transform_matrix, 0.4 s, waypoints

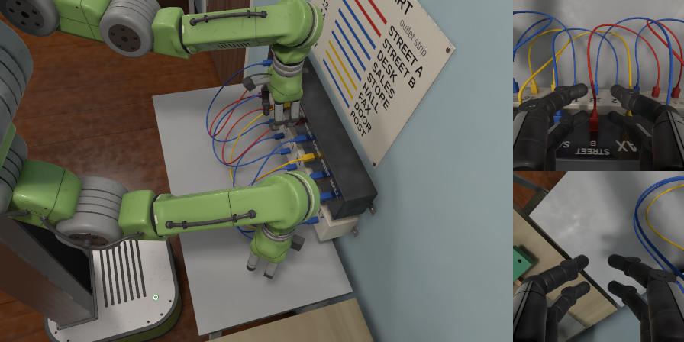R 427 -295 174, -1 1 -100, 64 77 0, 21, tips 18 -18 147, 18 19 146, -18 19 147, -18 -19 147. L 535 -6 256, 1 0 -100, 0 100 0, 25, tips 18 21 146, 18 -20 146, -18 -20 146, -18 19 146. Base. Camera 257 -530 925, 24 49 -84, 95 -29 10
right matrix: -0.768 0.641 -0.007 0.427 0.641 0.768 0.011 -0.295 0.012 0.004 -1.000 0.174; gripper: 0.021; thumb: 0.018 -0.018 0.147; index: 0.018 0.019 0.146; middle: -0.018 0.019 0.147; ring: -0.018 -0.019 0.147
left matrix: -1.000 0.004 0.007 0.535 0.004 1.000 0.001 -0.006 -0.007 0.001 -1.000 0.256; gripper: 0.025; thumb: 0.018 0.021 0.146; index: 0.018 -0.020 0.146; middle: -0.018 -0.020 0.146; ring: -0.018 0.019 0.146
base: 0.000 0.000 0.000

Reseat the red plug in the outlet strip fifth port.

right matrix: -0.699 0.715 0.001 0.434 0.715 0.699 0.007 -0.333 0.004 0.006 -1.000 0.145
left matrix: -0.987 -0.160 0.005 0.483 -0.160 0.987 0.005 0.065 -0.006 0.004 -1.000 0.256; gripper: 0.022; thumb: 0.018 0.019 0.146; index: 0.018 -0.019 0.146; middle: -0.018 -0.019 0.146; ring: -0.018 0.019 0.147
